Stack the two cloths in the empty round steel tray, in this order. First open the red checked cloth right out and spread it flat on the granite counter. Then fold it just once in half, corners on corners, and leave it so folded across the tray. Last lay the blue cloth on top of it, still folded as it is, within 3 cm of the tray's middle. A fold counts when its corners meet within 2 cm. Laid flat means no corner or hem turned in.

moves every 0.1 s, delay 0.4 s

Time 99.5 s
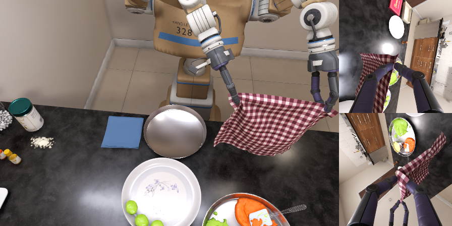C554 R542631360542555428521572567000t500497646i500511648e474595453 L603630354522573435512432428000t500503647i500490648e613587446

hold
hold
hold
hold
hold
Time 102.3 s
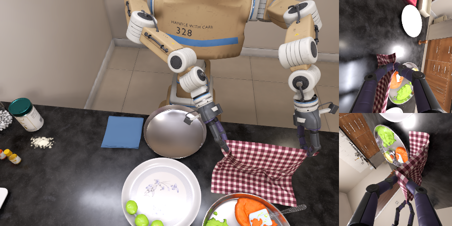C554 R541672346544554429538561570000t500498646i500511648e471626437 L603669340526583451509447416000t500503647i500491648e600611426

R502525532522504493500 L503527534508502499500
R502525532519504495500 L503528534508502499500e510504500
R502524531516503497500 L502527533509502499500e506503500
R502522528512502500500i500456470 L503523530508502500500
R502519523507501502500 L503520524507502500500
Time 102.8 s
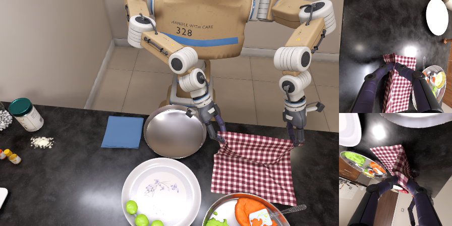C554 R542687362547574452552520583000t500498646i500511648e471630436 L605685358527590464506462408000t500503647i500491648e612611428

R502517521505501503500 L502520521506502500500
R501517520504501504500t500523485 L502519521506502499500
R501517520504501504500 L501518522506502499500
R501516521504501503500 L501517522506502499500
R501513519503500503500 L501513520504501499500
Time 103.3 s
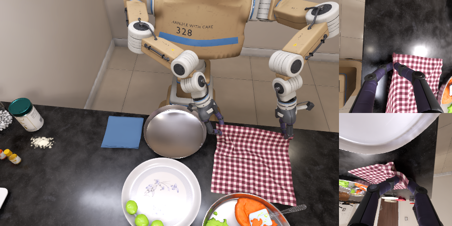C554 R544700376547582467557501582000t500501644i500513649e470635435 L606699373527593475501474403000t500503647i500490648e618613428

R501510517502500502500 L501510517503500499500
R500507514501500502500 L501507514
R499505510 L500505511502500500500
R500502506 L499502506
hold
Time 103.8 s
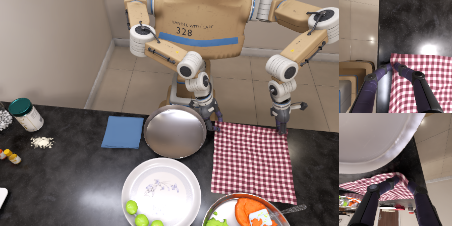C554 R545709385541587471558500581000t500501644i500513649e471638435 L607709383528594483498482402000t500503647i500490648e622618428

L499499501
hold
hold
hold
hold
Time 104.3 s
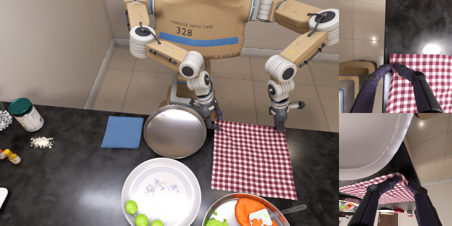C554 R545711388540587472558500581000t500501644i500513649e471640435 L608711387528595485498485401000t500502646i500489648e623619428

hold
hold
L499498502499500500500
L499498502
Lt500474483
